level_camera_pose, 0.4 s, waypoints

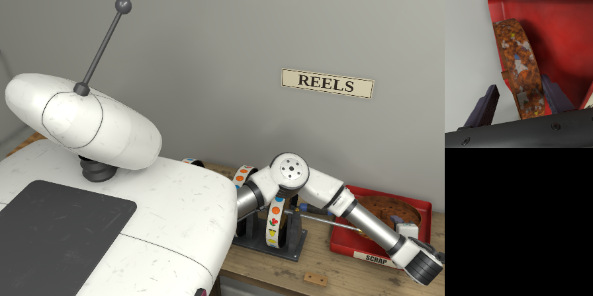R 419 929 809, 8 47 88, -3 88 -47, 63. Base. Camera 1009, -3 60 80, 100 6 0
R605732452508547588497588453063 B500500500

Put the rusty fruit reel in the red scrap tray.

R603737453507567574495574433070
